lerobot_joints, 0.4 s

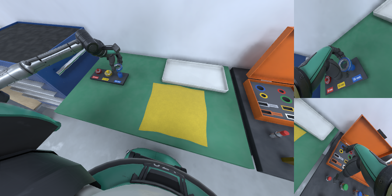R joints 40 120 -40 124 96 -37 20, 421 -426 184, 0 0 -100, 100 0 0, 96, tips 15 -12 123, 24 105 124, 6 106 125, -10 40 66, -21 39 60. L joints 52 73 -48 109 55 -61 39, 541 333 92, 1 0 -100, -100 -3 -1, 49, tips 15 -13 124, 24 -77 125, 6 -77 125, -10 -42 56, -22 -42 51. Torso joints 229. Base. Head 16 49. Camera 135 21 466, 52 18 -83, 27 -96 -4
{"right_j1.pos": 39.6, "right_j2.pos": 120.1, "right_j3.pos": -40.1, "right_j4.pos": 123.6, "right_j5.pos": 96.5, "right_j6.pos": -36.8, "right_j7.pos": 20.4, "right_grip.pos": 100, "right_thumb_x.pos": 15.1, "right_thumb_y.pos": -12.3, "right_thumb_z.pos": 123.0, "right_index_x.pos": 23.9, "right_index_y.pos": 105.4, "right_index_z.pos": 124.4, "right_middle_x.pos": 6.1, "right_middle_y.pos": 106.3, "right_middle_z.pos": 125.3, "right_ring_x.pos": -10.2, "right_ring_y.pos": 40.3, "right_ring_z.pos": 66.3, "right_little_x.pos": -21.1, "right_little_y.pos": 38.8, "right_little_z.pos": 60.1, "left_j1.pos": 52.5, "left_j2.pos": 72.7, "left_j3.pos": -47.9, "left_j4.pos": 109.5, "left_j5.pos": 55.2, "left_j6.pos": -61.4, "left_j7.pos": 38.8, "left_grip.pos": 51, "left_thumb_x.pos": 15.2, "left_thumb_y.pos": -12.7, "left_thumb_z.pos": 124.4, "left_index_x.pos": 23.8, "left_index_y.pos": -76.5, "left_index_z.pos": 125.1, "left_middle_x.pos": 6.4, "left_middle_y.pos": -76.7, "left_middle_z.pos": 125.5, "left_ring_x.pos": -10.4, "left_ring_y.pos": -42.3, "left_ring_z.pos": 56.2, "left_little_x.pos": -21.8, "left_little_y.pos": -41.6, "left_little_z.pos": 51.0, "t1.pos": 228.6, "forward.pos": 0.0, "left.pos": 0.0, "turn_left.pos": 0.0, "pan.pos": 15.9, "tilt.pos": 48.6}

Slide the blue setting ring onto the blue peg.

{"right_j1.pos": 39.7, "right_j2.pos": 120.2, "right_j3.pos": -40.2, "right_j4.pos": 123.6, "right_j5.pos": 96.5, "right_j6.pos": -36.8, "right_j7.pos": 20.4, "right_grip.pos": 100, "right_thumb_x.pos": 14.9, "right_thumb_y.pos": -12.0, "right_thumb_z.pos": 123.1, "right_index_x.pos": 23.6, "right_index_y.pos": 105.5, "right_index_z.pos": 124.3, "right_middle_x.pos": 5.4, "right_middle_y.pos": 106.3, "right_middle_z.pos": 125.3, "right_ring_x.pos": -10.4, "right_ring_y.pos": 40.7, "right_ring_z.pos": 66.5, "right_little_x.pos": -20.8, "right_little_y.pos": 38.8, "right_little_z.pos": 60.0, "left_j1.pos": 49.2, "left_j2.pos": 71.8, "left_j3.pos": -49.4, "left_j4.pos": 108.2, "left_j5.pos": 51.6, "left_j6.pos": -57.4, "left_j7.pos": 40.4, "left_grip.pos": 36, "left_thumb_x.pos": 16.4, "left_thumb_y.pos": -35.4, "left_thumb_z.pos": 120.4, "left_index_x.pos": 22.6, "left_index_y.pos": -65.3, "left_index_z.pos": 123.3, "left_middle_x.pos": 6.2, "left_middle_y.pos": -64.3, "left_middle_z.pos": 122.3, "left_ring_x.pos": -10.6, "left_ring_y.pos": -42.6, "left_ring_z.pos": 55.9, "left_little_x.pos": -21.0, "left_little_y.pos": -40.7, "left_little_z.pos": 51.5, "t1.pos": 228.7, "forward.pos": 0.0, "left.pos": 0.0, "turn_left.pos": 0.0, "pan.pos": 15.8, "tilt.pos": 48.6}
